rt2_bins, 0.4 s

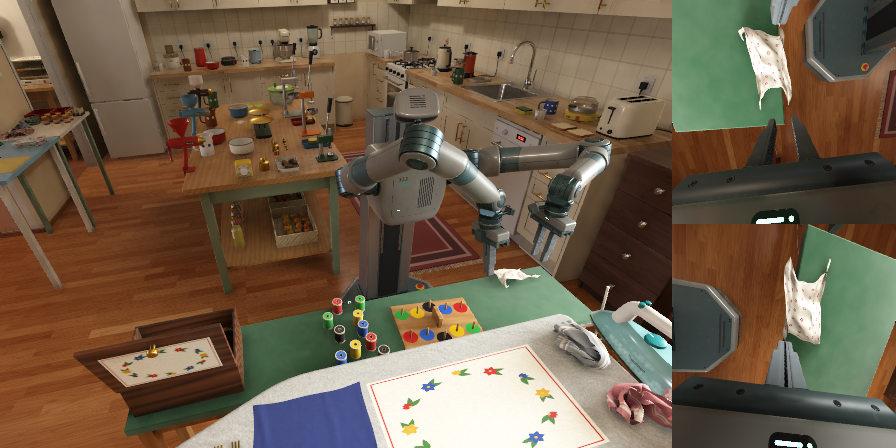R 454 130 819, 20 6 -98, 98 0 20, 2. L 466 312 854, -1 -1 -100, -100 -5 1, 29. Base. Camera 1242 -607 1633, -82 21 -54, 27 96 -3

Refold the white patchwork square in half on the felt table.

0 126 128 128 137 93 125 254 148 109 138 128 135 139 198 128 128 128
